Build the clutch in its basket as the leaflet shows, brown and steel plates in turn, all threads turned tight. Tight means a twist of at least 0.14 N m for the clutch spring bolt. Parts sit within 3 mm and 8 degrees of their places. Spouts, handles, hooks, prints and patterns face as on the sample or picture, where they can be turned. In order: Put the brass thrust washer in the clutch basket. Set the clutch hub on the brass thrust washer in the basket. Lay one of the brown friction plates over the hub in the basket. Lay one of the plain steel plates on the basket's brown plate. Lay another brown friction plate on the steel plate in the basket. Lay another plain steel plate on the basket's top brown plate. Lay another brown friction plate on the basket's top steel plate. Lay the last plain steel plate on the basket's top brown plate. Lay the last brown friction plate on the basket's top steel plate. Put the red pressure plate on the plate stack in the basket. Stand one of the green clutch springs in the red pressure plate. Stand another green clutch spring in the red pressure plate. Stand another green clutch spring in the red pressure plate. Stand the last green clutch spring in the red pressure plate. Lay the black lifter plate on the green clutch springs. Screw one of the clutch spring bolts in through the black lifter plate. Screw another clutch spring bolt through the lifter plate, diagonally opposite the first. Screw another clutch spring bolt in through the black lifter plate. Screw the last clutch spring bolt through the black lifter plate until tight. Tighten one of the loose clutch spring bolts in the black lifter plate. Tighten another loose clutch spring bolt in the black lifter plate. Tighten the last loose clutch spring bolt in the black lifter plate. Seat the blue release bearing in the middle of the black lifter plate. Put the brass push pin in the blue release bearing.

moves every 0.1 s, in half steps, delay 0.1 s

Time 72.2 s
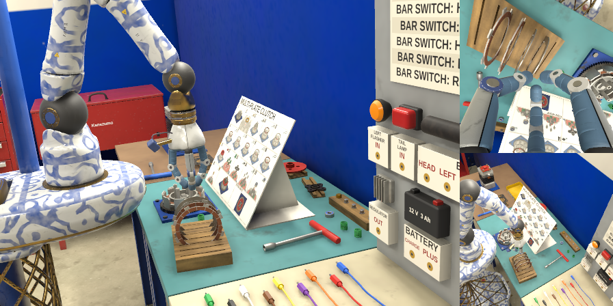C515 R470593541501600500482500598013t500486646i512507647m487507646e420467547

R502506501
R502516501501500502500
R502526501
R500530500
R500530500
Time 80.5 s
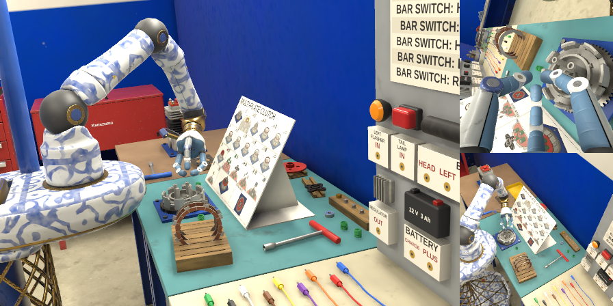C515 R462602596496547412499588547013t500485647i513507647m487507647e445510612

R516470393544494501500
R514470393544494501500
R516470393544494501500
R516472393545494503500
R515472395542494502500
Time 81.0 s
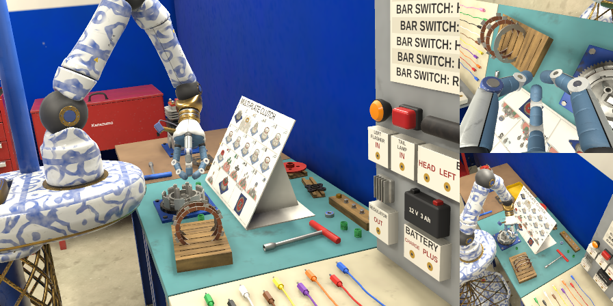C515 R467596569500578437493563577013t500485647i513507647m487507647e439480582

R517472395542494502500
R517474395542494502500
R518474394542494502500
R517474395542492500500
R517476395540492501500
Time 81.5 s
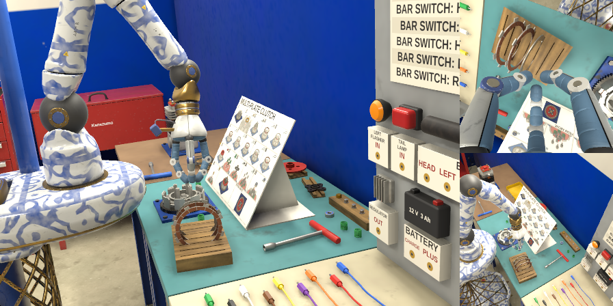C515 R471590542500596471488529595013t500485647i513507647m487507647e422467556

R516484401537492499500
R514500421529494500500
R510514443521496500500
R505520469513496500500
R500518487
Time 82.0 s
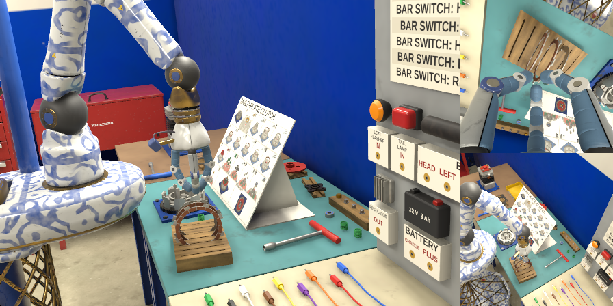C515 R474590523500600498483502599013t500485647i513507647m487507647e421468544

R499510498
R498504501
R500500500500500500500
R500500500
hold
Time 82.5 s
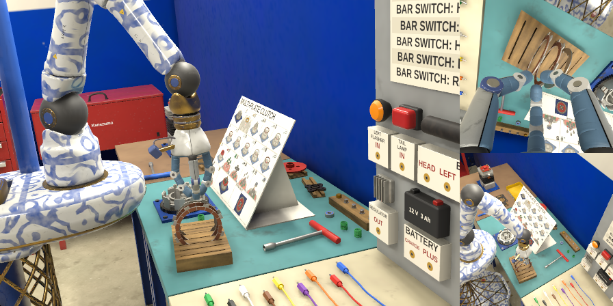C515 R474591522500600500482501598013t500485647i513507647m487507647e423469542

R500506500
R500514500501500502500
R498524501
R498532501
R498530499
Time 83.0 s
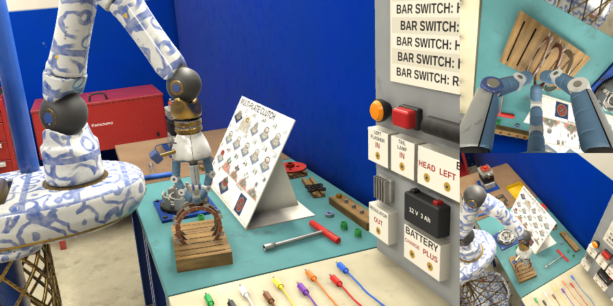C515 R474595522499600500482500598013t500485647i513507647m487507647e426470541

R498526501t500503500i498499500m502499500
R500518500t500504498i495497497m505497497
R500512500t500502500i498499500m502499500
Rt500504499i495497498m505497498
Rt500506497i492495496m508496496
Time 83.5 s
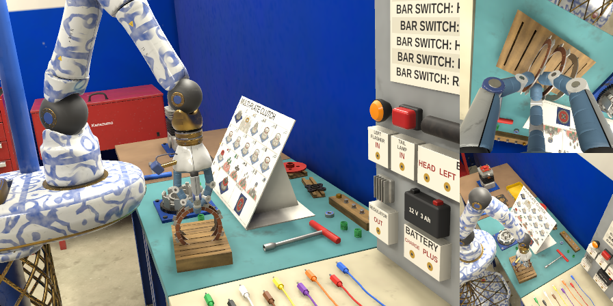C515 R474601522500600500482500598007t500488646i510506646m490506646e430472539

Rt500511494i486492491m513492491
Rt500519488i479487484m520487484
Rt500524483i474484476m526484477
Rt500524484i474484476m526484477
Rm526484476
Ri474484476
hold
Rm526484477
R500492500
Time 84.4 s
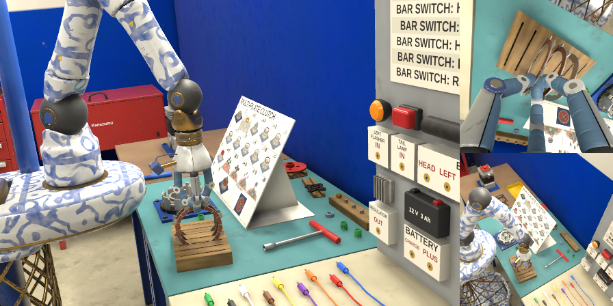C515 R474601522500600500482500598000t500491645i505504643m495504643e430472539

R500482500
R500464500
R500448500
R502428499
R502414499
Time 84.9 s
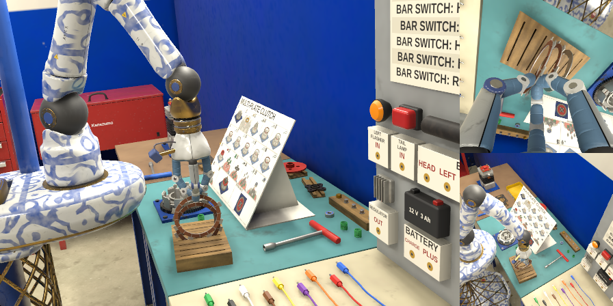C515 R473592522500600500482500598000t500491645i505504643m495504643e425469541

R502402499
R501398502
R500402506498500501500
R498416515494500502500
R496446535485502500500
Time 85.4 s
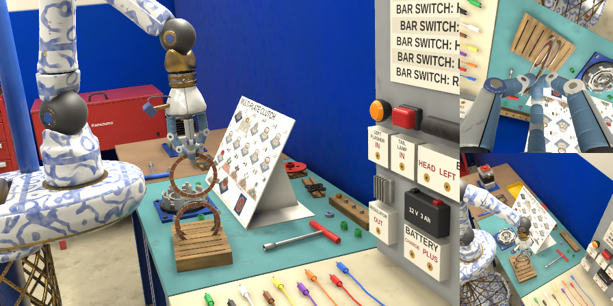C515 R473567523500600498482502598000t500491645i505504643m495504643e409464548

R493478554477504501500
R489510576471506500500
R485532590465506500500
R483544595460506499500
R483546595460506499500
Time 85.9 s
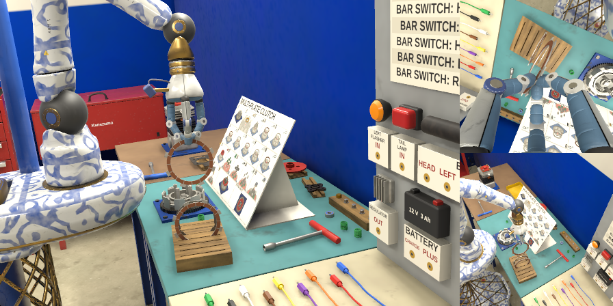C515 R471566539500596473486527595000t500491645i505504643m495504643e401463554

R484546594461506497500
R484546594461506497500
R484546593462508499500
R484546594460508499500
R484546594460508497500
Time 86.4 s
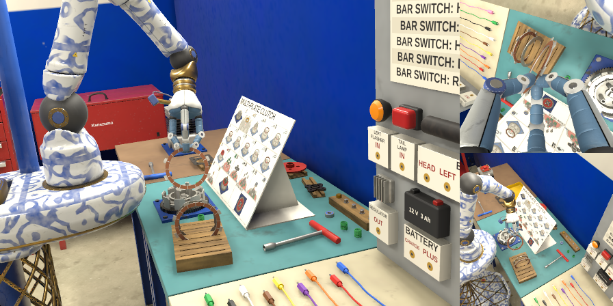C515 R467578563499581441492559580000t500491645i505504643m495504643e422468560

R483548595460506497500
R484548593460506497500
R485548590460506499500
R483548591462506499500
R483548591461506497500
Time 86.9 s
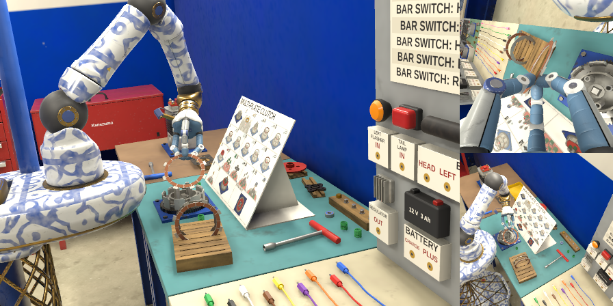C515 R463589587496554416497584554000t500491645i505504643m495504643e449490587

R485548588461506497500
R486550579462506499500
R489550560468504499500e474612587
R491550538477502499500e461588572
R495538518487502500500e468554545
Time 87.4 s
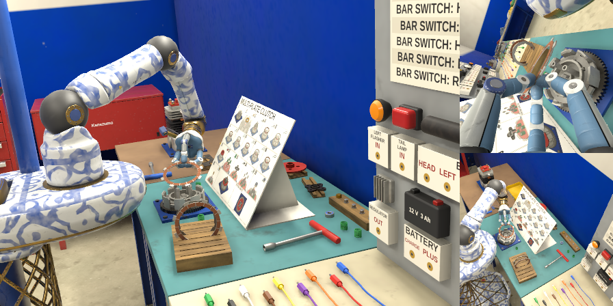C515 R459601607492525403501597525000t500491645i505504643m495504643e450522614

R499526504496500499500e482528522
R499512498
hold
hold
hold
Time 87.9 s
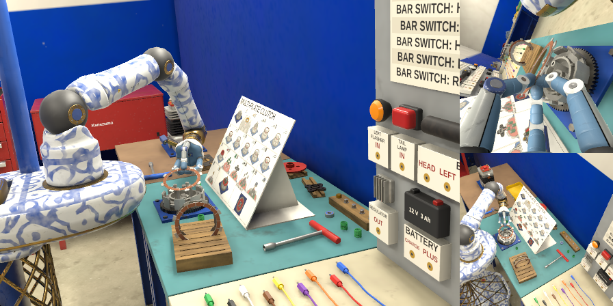C515 R458606608492521402501598521000t500491645i505504643m495504643e445530620

R501506498500502500500
R501514498498502501500
R501524498498502501500
R501532496498502501500
R501530496
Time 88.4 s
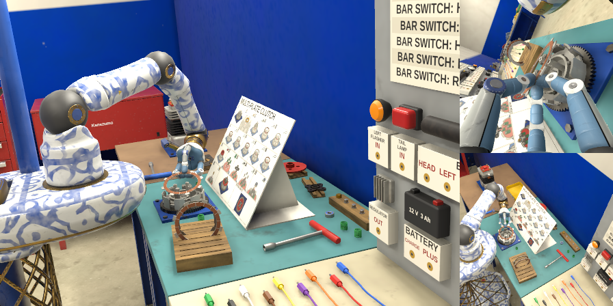C515 R458609608491520402501598520000t500491645i505504643m495504643e446533621

R499524498
R499516498t500518489i480488484m519488485
R500510500t500506497i494496496m506496496
Rt500498502i504502503m496502503
Rt500497502i505503503m495503503
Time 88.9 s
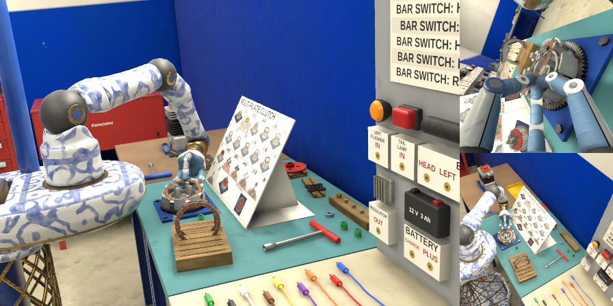C515 R458614607490519402501598519000t500490645i506504644m494504644e446538621

Rt500498501m495502503
Ri504502501
Ri503502501
R501500502i502502501
R499500504
